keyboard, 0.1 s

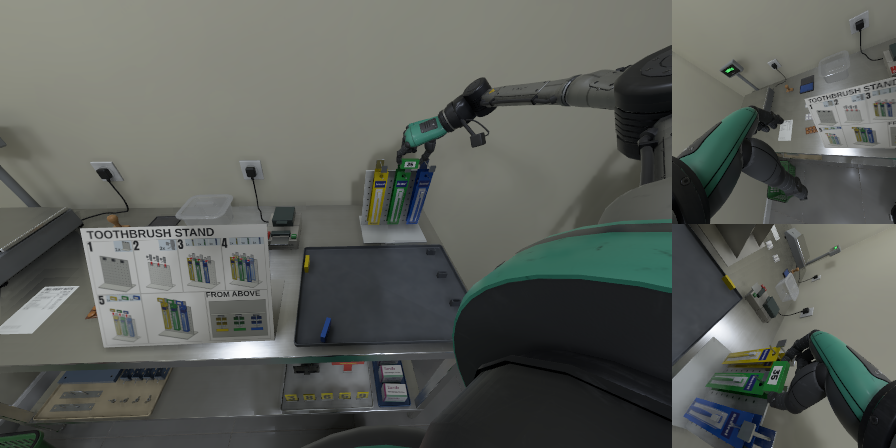R 219 285 649, -2 90 44, -100 -1 -2, 32, tips 15 12 124, 15 73 125, 6 44 63, -10 43 56, -22 42 51. L -487 117 152, 0 100 0, 52 0 -85, 96, tips 15 12 123, 21 -106 124, 4 -106 125, -13 -107 122, -28 -104 102. Base. Head -31 39. Camera 602, 0 63 78, 100 0 0

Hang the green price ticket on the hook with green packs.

R> f2 x15
